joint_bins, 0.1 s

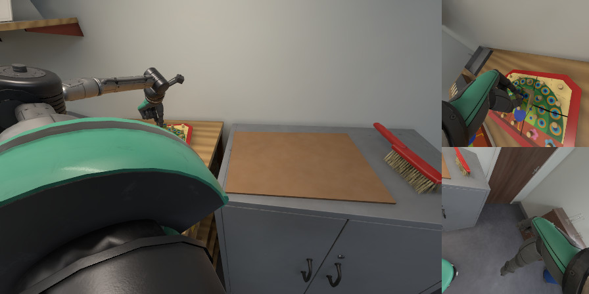R joints 109 96 -60 138 -82 94 -138, 320 -300 1205, 0 0 -100, 100 0 0, 96, tips 15 -12 123, 21 106 124, 4 106 125, -13 107 122, -28 104 102. L joints 70 116 -83 82 65 -69 86, 176 807 989, 1 1 -100, 31 -95 0, 0, tips 15 -36 125, 16 -59 126, 7 -45 67, -10 -42 59, -22 -40 54. Torso joints 290. Base. Head 60 35. Camera 79 77 1359, 36 71 -60, 86 -50 -7

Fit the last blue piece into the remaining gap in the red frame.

128 128 128 128 128 128 128 255 128 128 128 128 128 128 128 128 128 128 128 128 128 128 128 127 124 126 122 128 128 133 0 128 128 128 128 128 128 128 128 128 128 128 128 128 128 128 128 128 128 128 128 128
